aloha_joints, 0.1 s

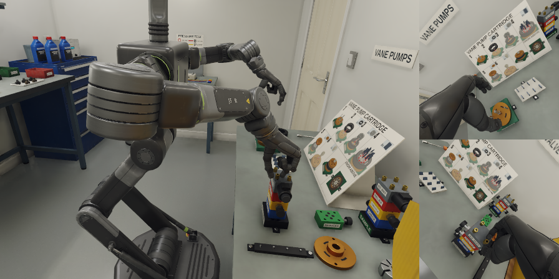R joints 123 77 -130 133 60 -53 51, 388 -273 174, 0 -2 -100, 97 26 -1, 7, tips 15 31 124, 15 63 125, 7 44 70, -10 41 64, -22 40 57. L joints 94 58 -82 132 62 -85 73, 412 189 248, 0 0 -100, -100 2 0, 72, tips 15 -3 125, 23 -90 126, 6 -91 126, -10 -40 66, -22 -39 59. Torso joints 315. Base. Camera 245 -865 530, -7 91 -41, 99 9 4
[1.641, 1.013, -1.439, 2.302, 1.081, -1.485, 1.273, 0.76, 0.015, -0.003, 0.125, 0.023, -0.090, 0.126, 0.006, -0.091, 0.126, -0.010, -0.040, 0.066, -0.022, -0.039, 0.059, 2.148, 1.337, -2.276, 2.319, 1.045, -0.917, 0.894, 0.08, 0.015, 0.031, 0.124, 0.015, 0.063, 0.125, 0.007, 0.044, 0.070, -0.010, 0.041, 0.064, -0.022, 0.040, 0.057, 0.315, 0.000, 0.000, 0.000]

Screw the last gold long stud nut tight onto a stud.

[1.638, 1.013, -1.441, 2.302, 1.077, -1.483, 1.274, 0.76, 0.015, -0.002, 0.125, 0.023, -0.091, 0.126, 0.006, -0.091, 0.126, -0.010, -0.040, 0.066, -0.021, -0.039, 0.059, 2.104, 1.382, -2.226, 2.204, 1.397, -0.768, 0.251, 0.08, 0.015, 0.031, 0.124, 0.015, 0.062, 0.125, 0.007, 0.043, 0.071, -0.010, 0.041, 0.065, -0.021, 0.039, 0.058, 0.316, 0.000, 0.000, 0.000]
